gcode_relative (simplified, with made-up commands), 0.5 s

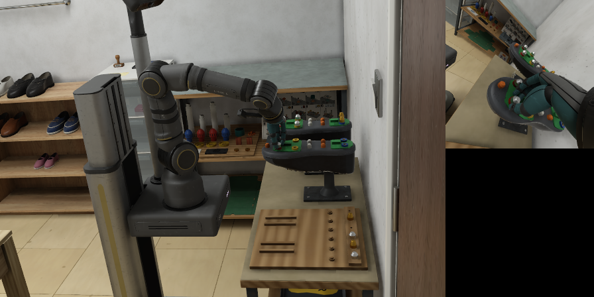R 370 9 190, -1 0 -100, 30 96 0, 16, tips 13 25 105, 20 54 105, 5 53 106. Base. Camera 515 -1448 790, -20 90 -38, 98 17 -11

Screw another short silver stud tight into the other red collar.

G91 G1 X0.8 Y0.8 Z-1.2 A0.0 B-0.1 C-10.4 S0.0
M100 (thumb) 0.3 7.4 -3.0
M100 (index) -0.7 -1.8 -0.6
M100 (middle) 0.0 -3.0 -1.9
